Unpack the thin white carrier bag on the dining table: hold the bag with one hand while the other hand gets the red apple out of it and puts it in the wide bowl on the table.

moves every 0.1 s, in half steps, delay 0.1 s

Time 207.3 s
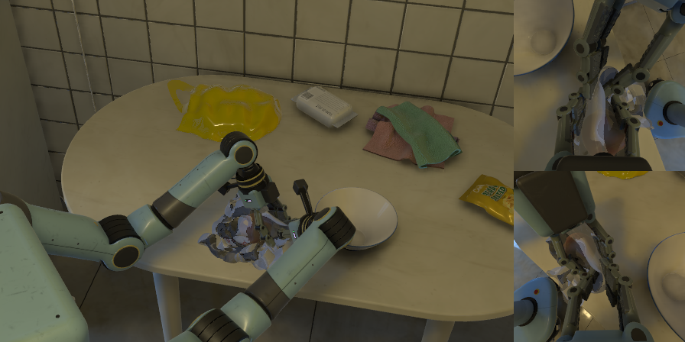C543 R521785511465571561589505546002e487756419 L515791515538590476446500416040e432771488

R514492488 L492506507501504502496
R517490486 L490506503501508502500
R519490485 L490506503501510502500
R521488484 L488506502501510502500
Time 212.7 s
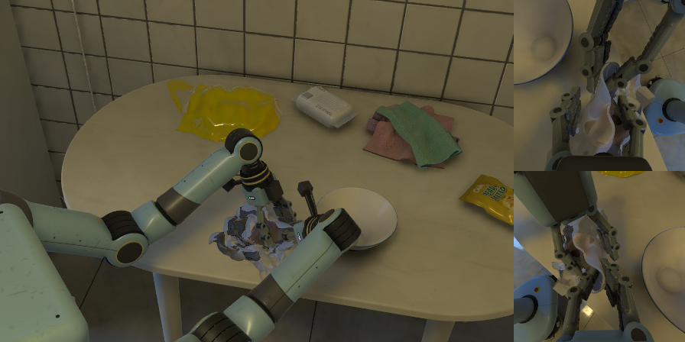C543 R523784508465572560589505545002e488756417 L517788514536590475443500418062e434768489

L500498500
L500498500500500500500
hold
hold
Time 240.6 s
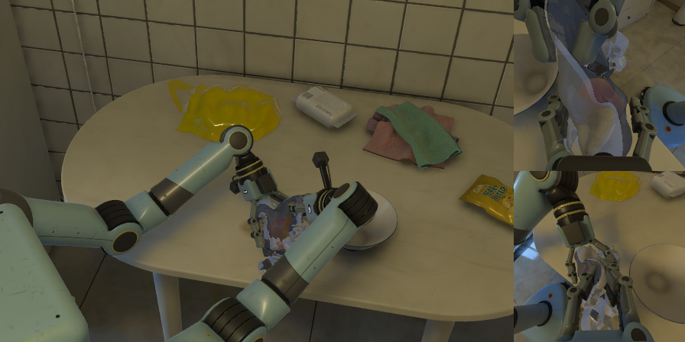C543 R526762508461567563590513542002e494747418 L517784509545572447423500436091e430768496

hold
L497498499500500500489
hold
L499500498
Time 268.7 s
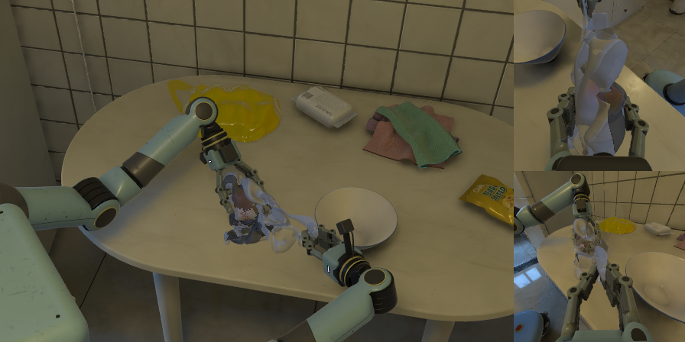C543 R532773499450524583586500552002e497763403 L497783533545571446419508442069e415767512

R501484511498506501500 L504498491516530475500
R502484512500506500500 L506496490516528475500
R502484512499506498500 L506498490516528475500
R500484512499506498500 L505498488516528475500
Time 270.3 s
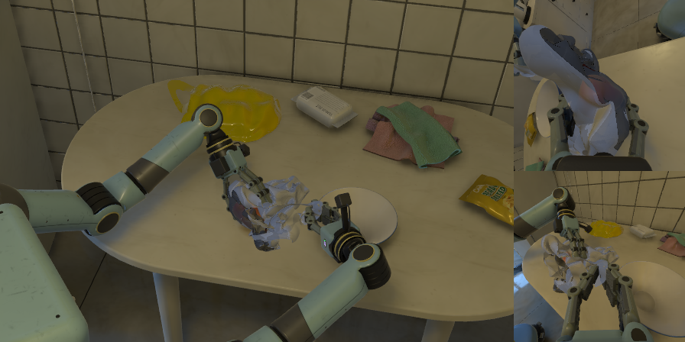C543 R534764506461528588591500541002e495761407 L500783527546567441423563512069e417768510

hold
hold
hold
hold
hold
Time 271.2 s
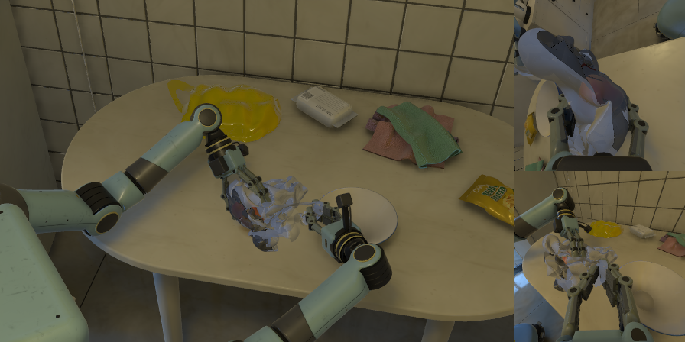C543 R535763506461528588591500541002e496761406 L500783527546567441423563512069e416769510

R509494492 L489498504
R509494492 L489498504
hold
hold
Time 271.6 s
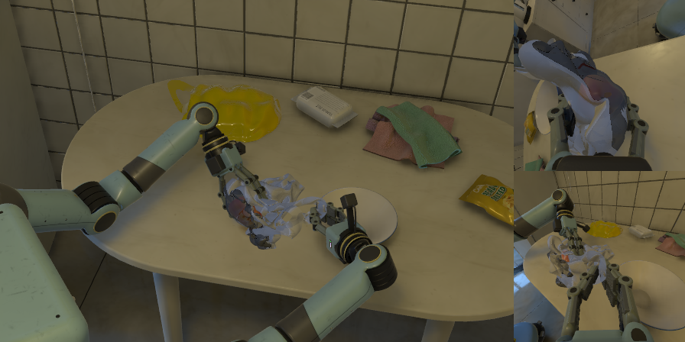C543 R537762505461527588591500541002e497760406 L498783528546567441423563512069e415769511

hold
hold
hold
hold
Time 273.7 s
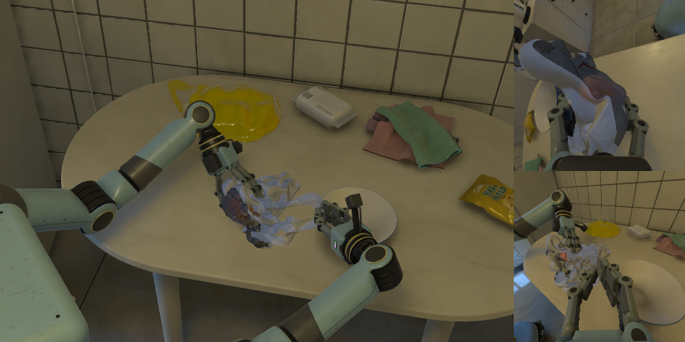C543 R539761503461528588591500541002e499759405 L496783529546567441423563512069e413769512

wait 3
R501498497 L495498503
R504496495 L490498506
R506496494 L488498507
R506494494 L487498505
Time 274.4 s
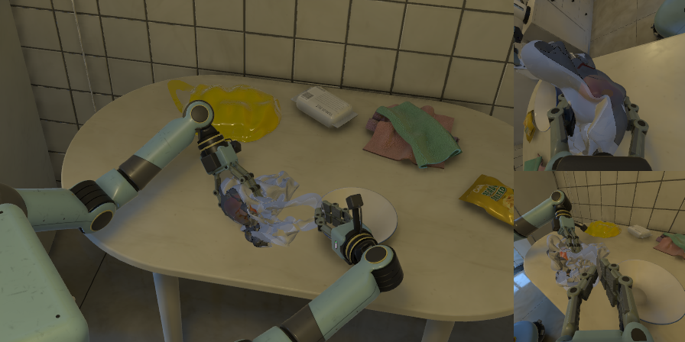C543 R539761503461528588591500541002e499758405 L495783530546567441423563512069e413769512

hold
hold
hold
hold
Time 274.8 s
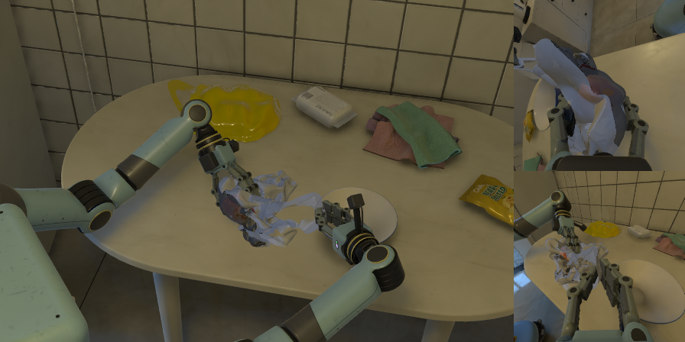C543 R539761503460528588591500541003e499758405 L494783531546567442423563512069e412769513

R505496497 L493498504
R509496495 L488498507
R509496492 L486498508
R509496492 L486500508
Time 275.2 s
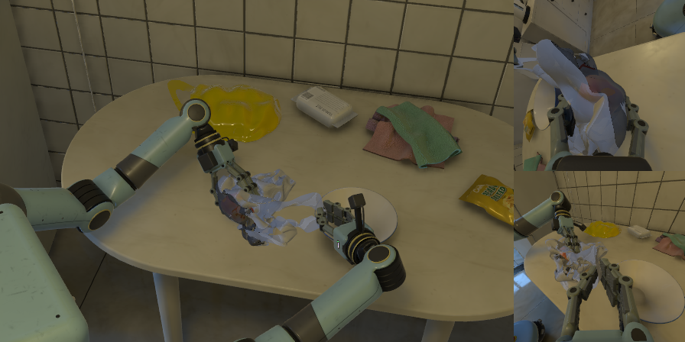C543 R540761503460528588591500541003e500757405 L493783531546567442423563511069e411769513

hold
hold
L496498500
R503498496
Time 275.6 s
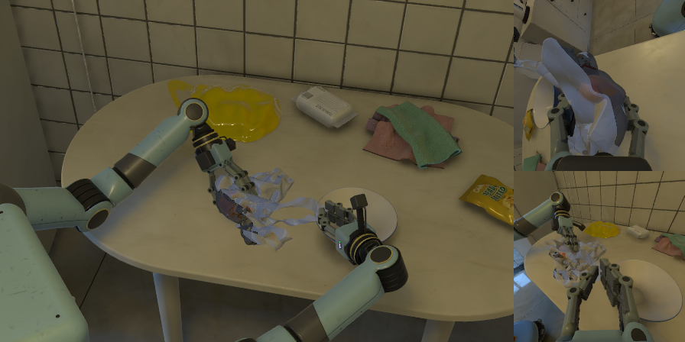C543 R541760502460527588591500541003e500757405 L492783532546567442423563512069e410769514

hold
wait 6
R504498495 L497498502
R508496493 L495498503
R509496492 L492496502
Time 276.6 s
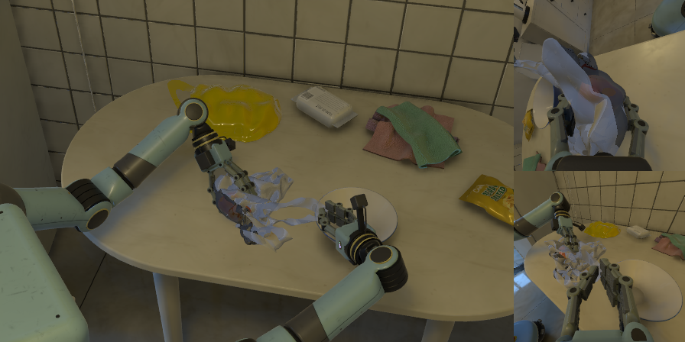C543 R541760502460527588591500541003e500757405 L492783532546567442423562512069e410769514

R509496492 L490498503
R508496493
hold
hold
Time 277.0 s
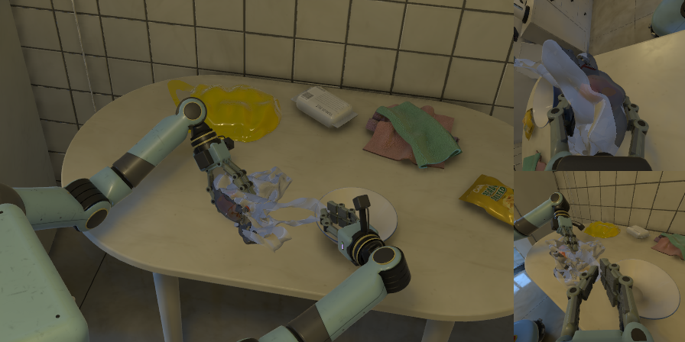C543 R542760502460527588591500541004e501756404 L491783533546567442423562511069e409770514

hold
R508496493 L493498504
R511494491 L491498505
R511494491 L489498504
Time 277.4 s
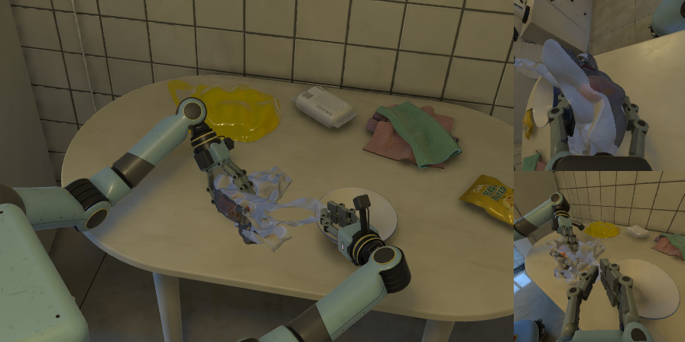C543 R542760501460527588591501541004e501756404 L491783533546567442423562511068e409770514

R511494491 L489498504
hold
hold
hold
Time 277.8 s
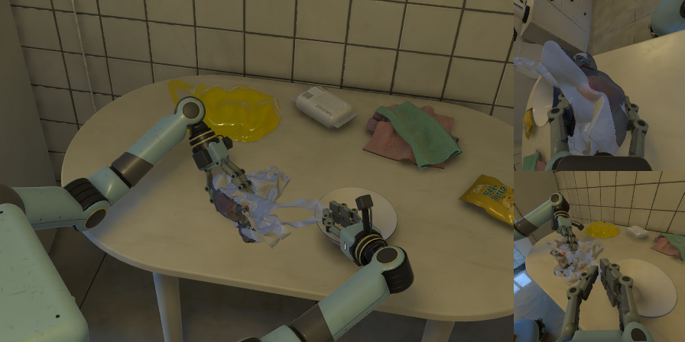C543 R543759501460527587591501542004e502755404 L490783533546567442423562511068e409770514

hold
R511496491 L491500505
R513496490 L490500506
R515494489 L488500507
R506496494 L493496504
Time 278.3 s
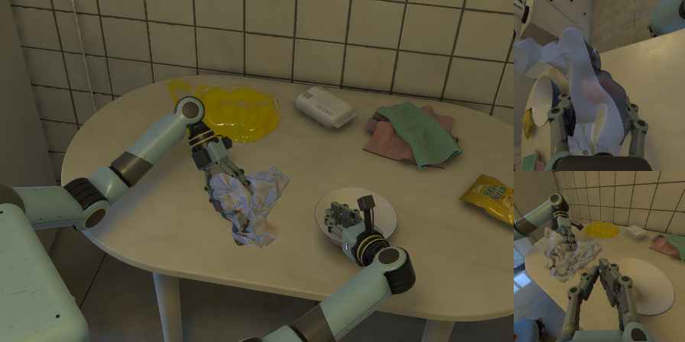C543 R544759500460527588591500541001e503755404 L489783534545567441423562512068e408770515

R503496498
hold
L499498498
hold
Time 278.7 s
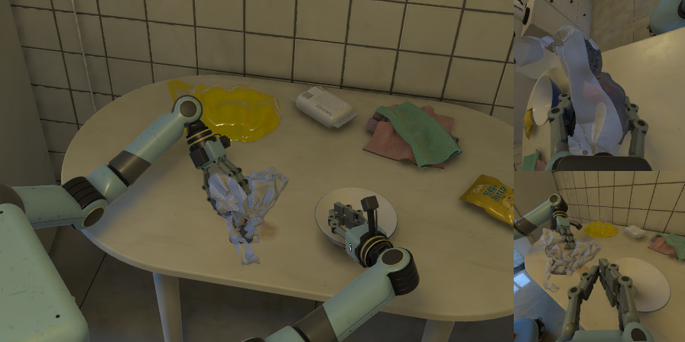C543 R545758499461527588591500541001e503754403 L488783534545567441423563512068e407769515

hold
hold
hold
hold
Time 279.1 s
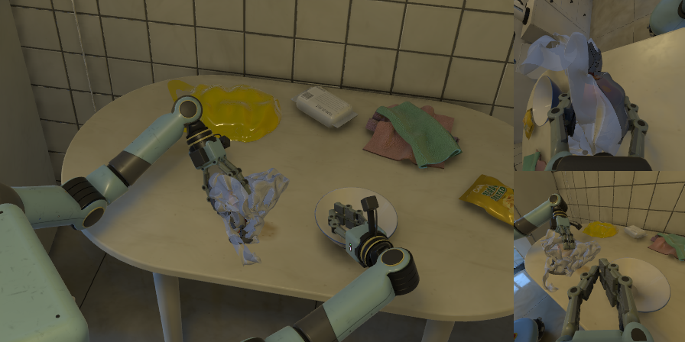C543 R545758499461527588591500541001e503754403 L488783534546567441423563512067e407770515

hold
hold
hold
hold
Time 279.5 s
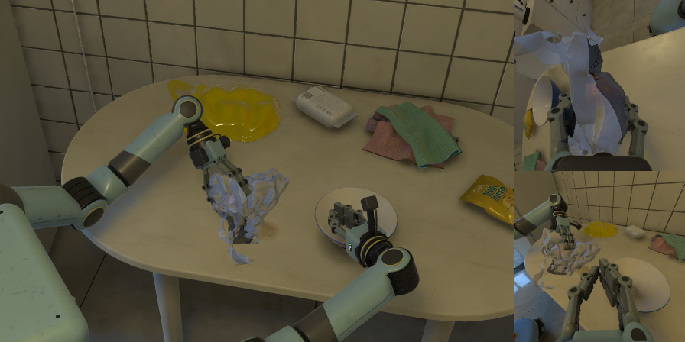C543 R545758499461527588591500541001e503754403 L488783534546567441423563512068e407770515

R494500497500498500516 L507496496491488509500
R485502494500496500533 L515496494484476520500
R483504494503496501500 L521494493480470525500
R483504494503494501540 L521494493480470525500
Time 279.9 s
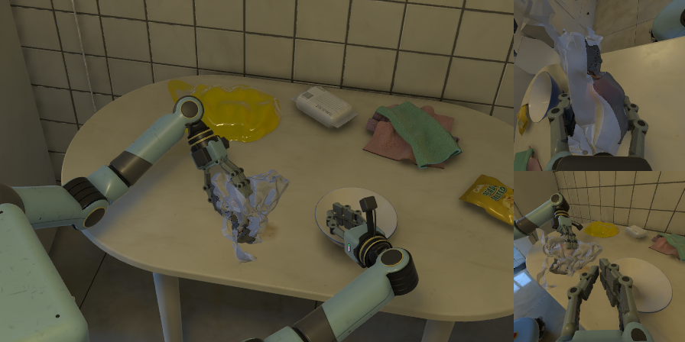C543 R544759499460528587591500542007e503755403 L490783534546567441418558502068e408769515

R481504495501494502531 L519494494480470525500
R482502496501494502534 L519494494480470525500
R482502496503496501500 L518494492480470525500
R483502494503494501523 L519496494480470525500
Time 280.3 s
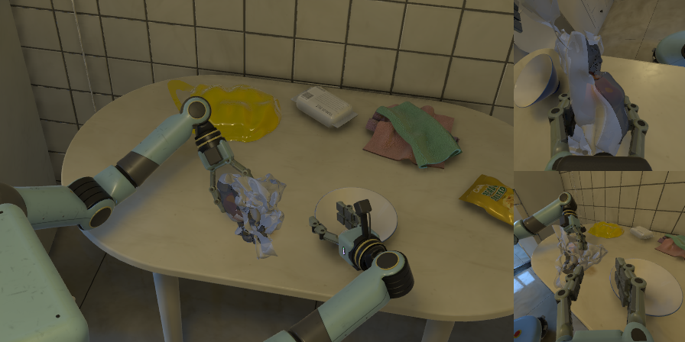C543 R540760498456526586589501545061e501757403 L494782532546567442412540476068e412768514

R483504494 L519496494481470524500
R483502494500494500528 L521494493481470524500
R481504495500494500500 L520494491480470525500
R484502495503494501500 L517494493480472522500
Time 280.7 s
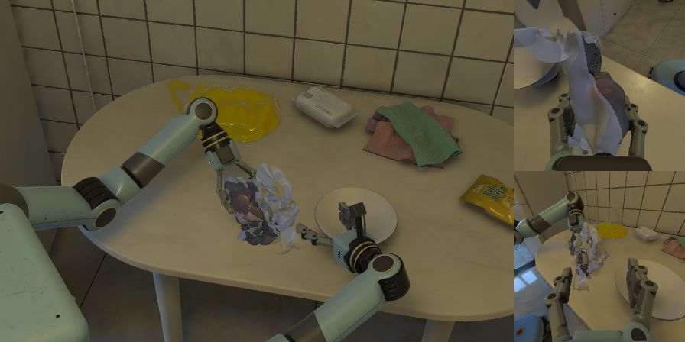C543 R537761497453525585588500548091e500760402 L499782531547567442414520453068e415767512

R489502497 L511496496487484514500
L503496498496494505500
hold
hold
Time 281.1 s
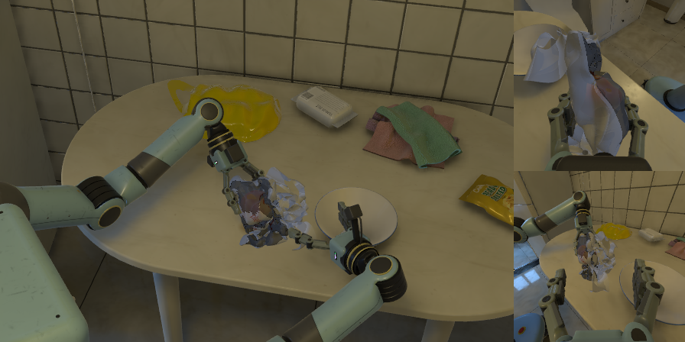C543 R535761497451524584586500550100e499761402 L501781530547567442420505441068e418766512

hold
hold
hold
hold
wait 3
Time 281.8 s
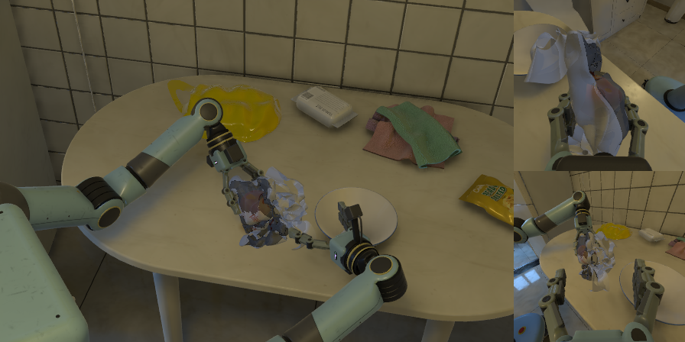C543 R535761497451524584586500550100e499761402 L501781530547567442420506441068e417766512

hold
R483500510504500503500
R466500521510498506500
R457502529514498508500
R457500529514498508503
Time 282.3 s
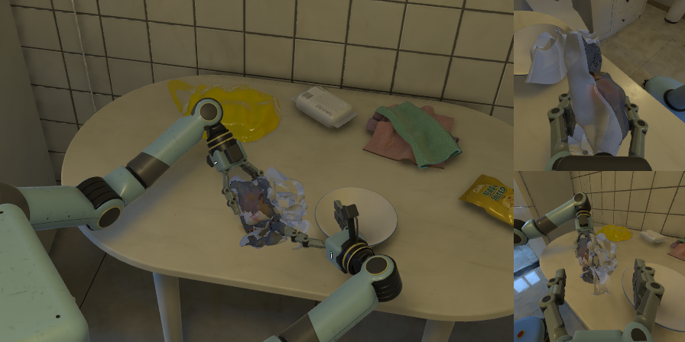C543 R532761499450521584586500551100e497762403 L501781530547567442420506441068e417766512

R458500528511498508500
R458500528511498508504
R458502528513498507500
R461502524513498507500 L500498500
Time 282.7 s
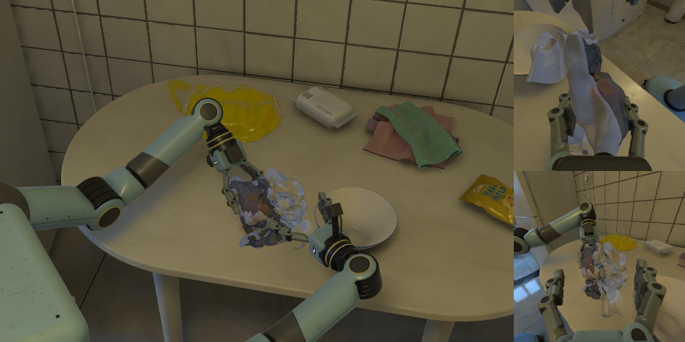C543 R523762505448511585585500552104e492765406 L501781530547567442420506441067e417766512

R475500516507498505500
hold
hold
hold
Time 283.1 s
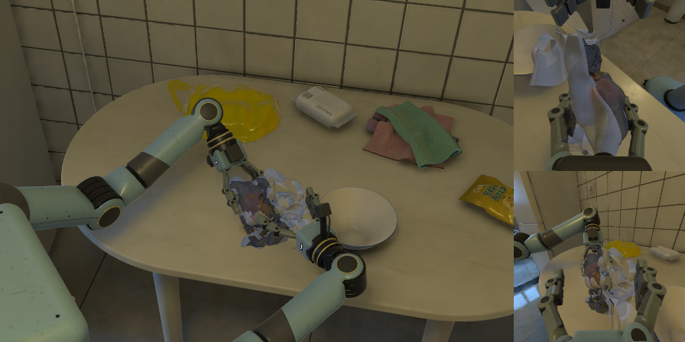C543 R518762509447504585585500553104e489767408 L501781530547567442420506441067e417766512

R499498498
L499498498500500500490
hold
hold
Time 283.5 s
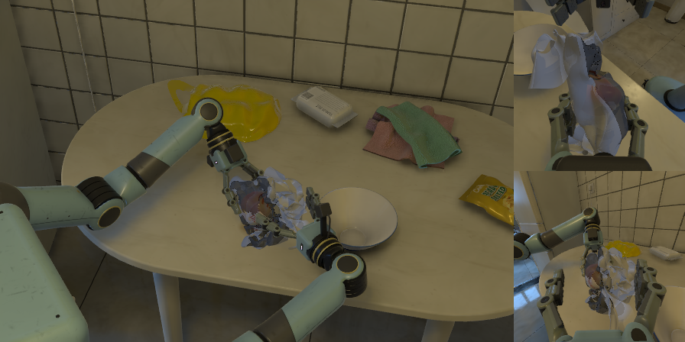C543 R518762509447504585585500553104e489767408 L501781530547567442420506441067e417766512

L498498501
hold
hold
R503506494499500498500 L502512503508496507500
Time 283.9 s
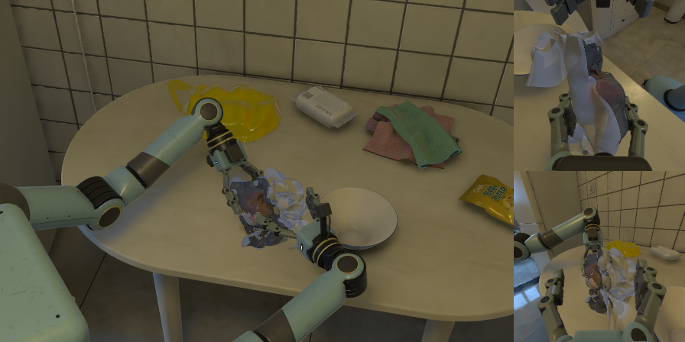C543 R518762509447504585585500553104e489767408 L501781530547567442420505441067e417766512

R505512488495500496500 L504526507518490511500
R507518484493500495500 L505534504518490511500
R510516485490500494500 L501532502514494508500
R511518487490500494500 L497530499
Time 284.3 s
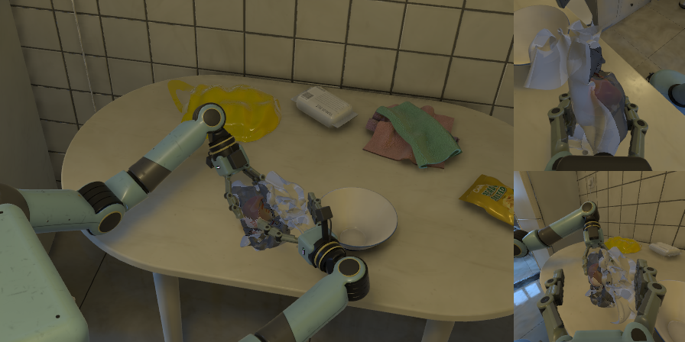C543 R519765506447508584585500553104e489767407 L502786531546575452423507437067e418768510

R509518488493500495500 L494532497504498503500
R508518486493500495500 L491534496
R508516486493500495500 L492536493
R507510492
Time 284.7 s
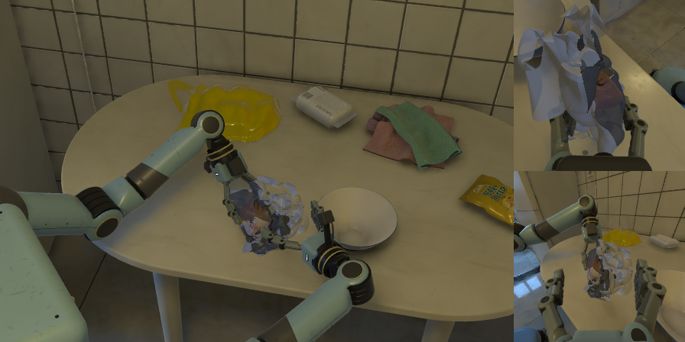C543 R521768504447515584585500553104e490768406 L501791531546576454423507436066e417770508

R503504496497500499500 L498514497
hold
hold
hold
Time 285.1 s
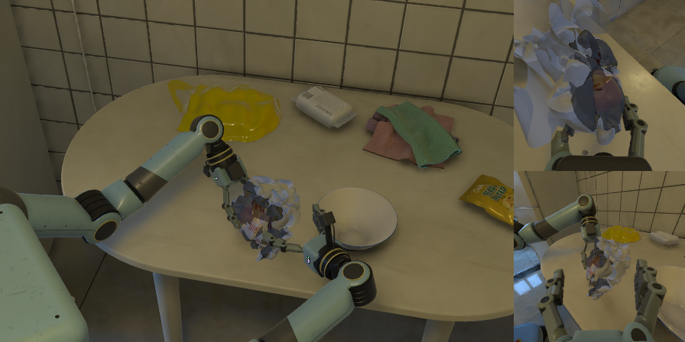C543 R522769503448517583585500553104e490768405 L501793531546576454423508436066e416772507

hold
R498500501 L499504498
R499500503
hold
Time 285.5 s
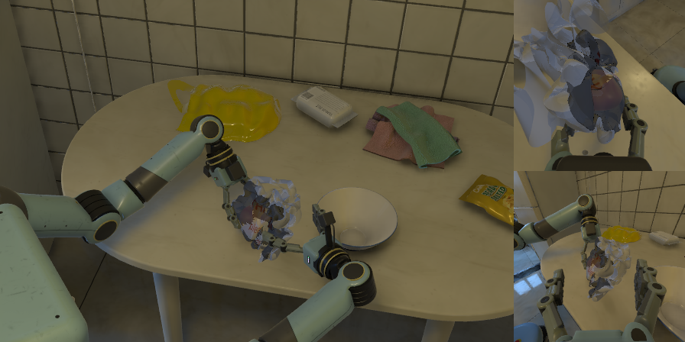C543 R522770503448517583585500553104e490768405 L501793531546576454423508436066e416772507

hold
hold
hold
hold
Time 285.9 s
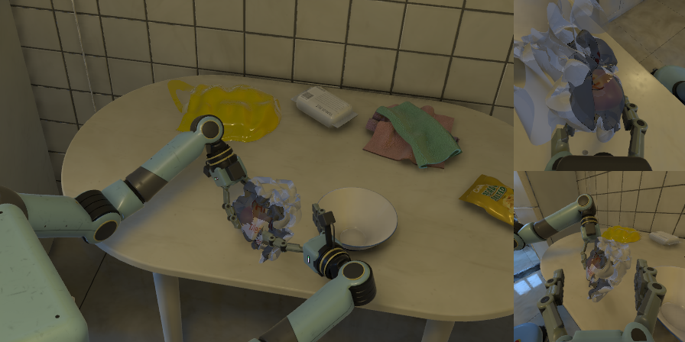C543 R522770503448517583585500553104e490768405 L501793531546576454423508436065e416772507

hold
hold
hold
hold
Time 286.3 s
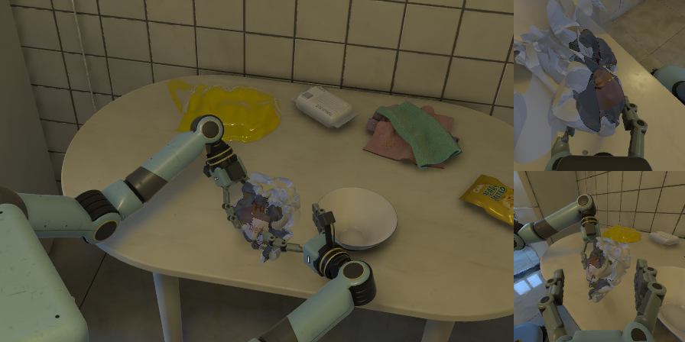C543 R522770503448517583585500553104e490768405 L501793531546576454423508436065e416772507

L499502498499500503510
L499502498499500503513
L498496501
L497492502500502500504
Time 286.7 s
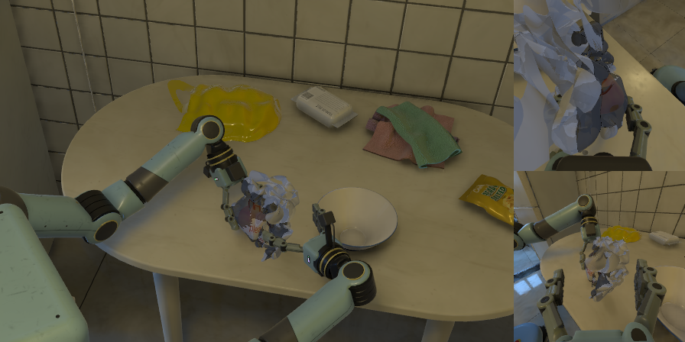C543 R522770503448517583585500553104e490768405 L501793531545577454423507436078e416772507

L494486506
L491482509
L488478511
L486478512
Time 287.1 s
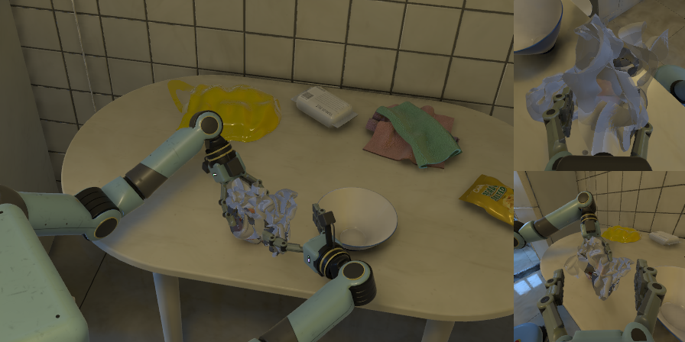C543 R522770503448517583585500553104e490768405 L499790532545577454423507437082e416771508

L490486510
L496494505500500500503
hold
hold
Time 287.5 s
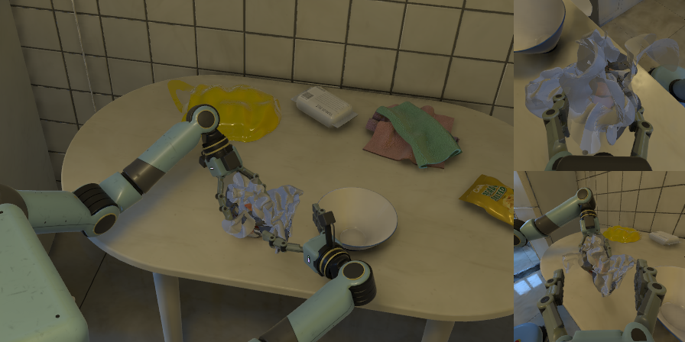C543 R522770503448517583585500553104e490768405 L498788534545577454423507437084e415770510

hold
hold
hold
hold
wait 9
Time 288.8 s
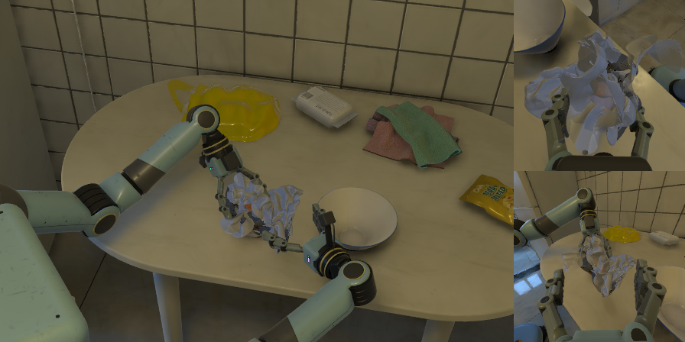C543 R522770503448517583585500553104e490768405 L498788534545577454423507437085e415770510

hold
hold
hold
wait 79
L488474511500500500505
